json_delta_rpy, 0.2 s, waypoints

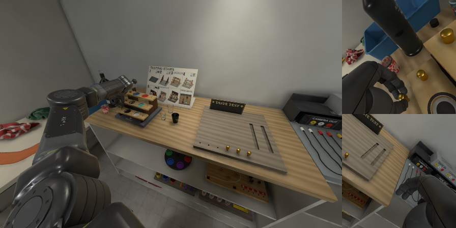R 400 -299 234, 9 2 -100, 96 26 9, 72, tips 15 3 125, 24 90 126, 6 90 125, -10 40 66, -21 39 59. L 407 760 87, -1 7 -100, 19 -98 -7, 6, tips 15 -37 124, 24 -58 125, 6 -57 125, -10 -43 56, -22 -42 51. Base. Head 37 34. Camera 84 55 512, 63 50 -59, 60 -80 -3

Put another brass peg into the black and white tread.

{"right": {"position": {"x": -0.1, "y": 0.0, "z": 0.0}, "rotation": {"roll": 0.1, "pitch": 0.3, "yaw": -0.4}, "thumb": {"thumb_x": 0.1, "thumb_y": 0.1, "thumb_z": 0.0}, "index": {"index_x": 0.0, "index_y": 0.2, "index_z": 0.0}, "middle": {"middle_x": 0.0, "middle_y": 0.2, "middle_z": 0.0}, "ring": {"ring_x": -0.1, "ring_y": 0.1, "ring_z": -0.8}, "little": {"little_x": -0.2, "little_y": -0.1, "little_z": -0.7}}, "left": {"position": {"x": 0.1, "y": -0.6, "z": -14.4}, "rotation": {"roll": -0.1, "pitch": 0.0, "yaw": 0.0}, "grip": 0.00, "thumb": {"thumb_x": 1.1, "thumb_y": -14.0, "thumb_z": -4.8}, "index": {"index_x": -1.6, "index_y": 7.6, "index_z": -2.5}, "middle": {"middle_x": -0.4, "middle_y": 6.5, "middle_z": -2.9}, "ring": {"ring_x": 0.2, "ring_y": 0.5, "ring_z": 0.2}, "little": {"little_x": 0.5, "little_y": 0.2, "little_z": 0.5}}, "base": {"forward": -0.1, "left": 0.0, "turn_left": 0.0}}
